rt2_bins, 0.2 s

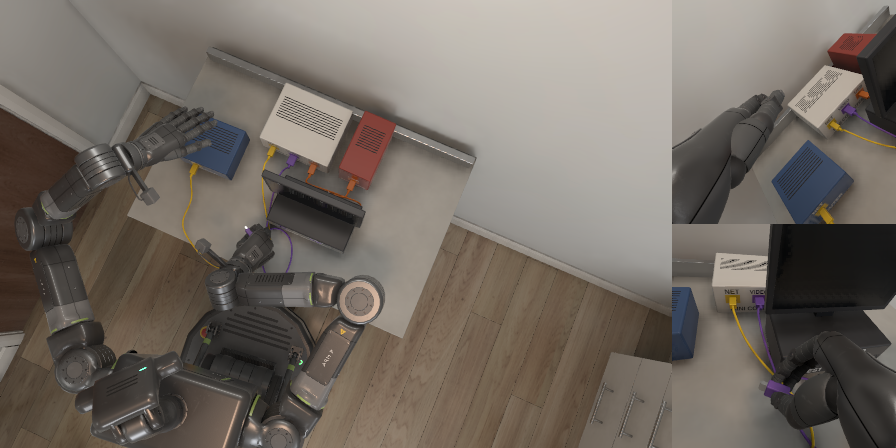R 436 5 87, 28 35 -90, 79 -61 0, 5, tips 15 37 123, 23 58 125, 6 57 124, -10 43 56, -22 41 51. L 554 169 259, 9 -9 -99, -89 43 -12, 30, tips 55 -104 74, 27 -144 97, 4 -154 102, -18 -145 97, -40 -123 85. Base. Camera 343 -252 1363, 14 4 -99, 29 -96 0

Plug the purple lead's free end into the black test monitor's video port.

0 119 117 135 147 138 108 255 128 128 128 128 128 128 128 128 128 128 128 128 128 128 128 124 143 121 120 122 102 177 128 128 128 128 128 128 128 128 128 128 128 128 128 128 128 128 128 128
